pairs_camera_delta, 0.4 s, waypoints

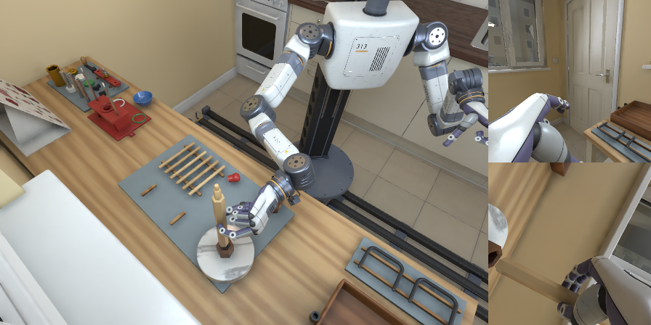R -50 142 677, -97 15 19, -1 78 -62, 19, tips 16 29 124, 24 63 125, 6 63 125, -10 43 56, -22 42 51. L 633 -39 789, -40 91 13, -50 -33 80, 96, tips 15 12 123, 23 -106 124, 6 -106 125, -10 -40 66, -21 -39 60. Base. Camera 850, 0 -62 -78

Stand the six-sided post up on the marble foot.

R: position x=+2 y=+9 z=+10 rotation rx=-0.1 ry=+0.0 rz=-0.1 grip=-14 thumb thumb_x=+2 thumb_y=+19 thumb_z=-6 index index_x=-2 index_y=-9 index_z=-3 middle middle_x=+0 middle_y=-8 middle_z=-3 ring ring_x=+0 ring_y=-1 ring_z=+0 little little_x=+1 little_y=-2 little_z=+1 | L: position x=+0 y=+0 z=+0 thumb thumb_x=+0 thumb_y=+0 thumb_z=+0 index index_x=-1 index_y=+0 index_z=+0 middle middle_x=+0 middle_y=+0 middle_z=+0 ring ring_x=+0 ring_y=+0 ring_z=+0 little little_x=+1 little_y=+1 little_z=+0 | base forward=+0 left=+0 turn_left=+0.0
